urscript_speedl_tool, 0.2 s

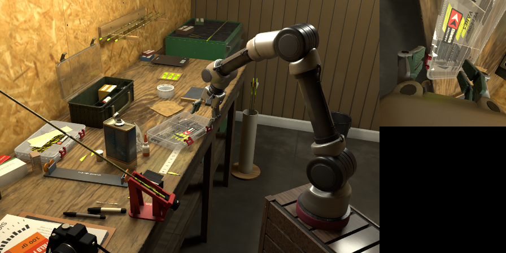R 75 762 1580, -31 92 23, -75 -38 55, 84. Camera 852, 1 46 89, 100 -2 0

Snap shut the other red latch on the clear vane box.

speedl(in_tool([0.229, 0.014, -0.005, 0.00, 0.00, 0.00]), a=5)
rq_move(64)
